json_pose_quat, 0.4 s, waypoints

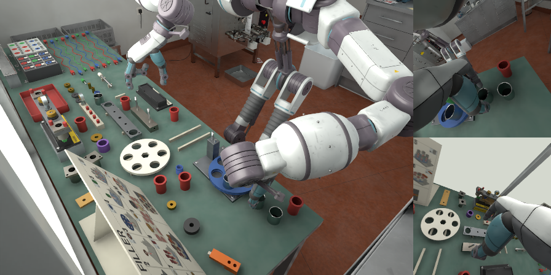R 660 -1 225, 0 -1 -100, 94 -34 0, 61, tips 21 3 153, 21 113 154, 9 55 92. L 573 478 44, 0 0 -100, 96 27 0, 29, tips 21 -24 153, 22 -93 155, 8 -54 92. Base. Camera 1019 753 710, -48 -57 -67, -78 62 3
{"right": {"position": [0.660, -0.001, 0.225], "rotation": [0.002, 0.818, 0.575, -0.002], "gripper": 0.061, "thumb": [0.021, 0.003, 0.153], "index": [0.021, 0.113, 0.154], "middle": [0.009, 0.055, 0.092]}, "left": {"position": [0.573, 0.478, 0.044], "rotation": [0.002, -0.603, -0.798, 0.002], "gripper": 0.029, "thumb": [0.021, -0.024, 0.153], "index": [0.022, -0.093, 0.155], "middle": [0.008, -0.054, 0.092]}, "base": [0.000, 0.000, 0.000]}

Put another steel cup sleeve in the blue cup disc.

{"right": {"position": [0.659, 0.000, 0.225], "rotation": [-0.002, 0.816, 0.579, 0.000], "gripper": 0.060, "thumb": [0.022, 0.003, 0.153], "index": [0.022, 0.113, 0.154], "middle": [0.009, 0.054, 0.092]}, "left": {"position": [0.573, 0.478, 0.042], "rotation": [0.001, -0.603, -0.798, 0.001], "gripper": 0.024, "thumb": [0.021, -0.028, 0.153], "index": [0.022, -0.088, 0.155], "middle": [0.009, -0.054, 0.092]}}
